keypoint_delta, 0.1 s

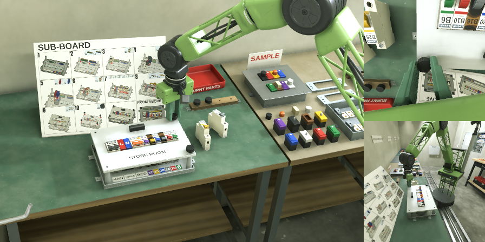R 28 1086 1414, 0 100 0, -81 -1 -59, 22. Base. Camera 1165, 3 61 79, 100 -5 0

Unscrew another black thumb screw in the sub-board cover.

R500500500505500517495500483 B500500500
